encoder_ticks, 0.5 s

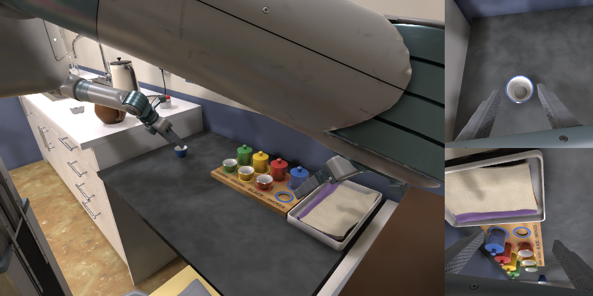R joints 62 39 -90 71 -66 50 103, 650 -180 913, 0 60 -80, -100 0 0, 128. L joints -15 51 -29 123 -2 -69 76, 412 408 857, 52 23 -82, 39 -92 -1, 69. Torso joints 920. Base. Camera 187 -599 1331, 36 82 -45, 91 -42 -4
2748,2493,1022,2855,1293,2616,3222,128,1875,2623,1720,3443,2023,1264,2909,69,920,0,0,2048

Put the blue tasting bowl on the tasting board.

2748,2493,1022,2855,1293,2616,3221,128,1893,2600,1712,3376,2017,1314,2900,76,920,0,0,2048
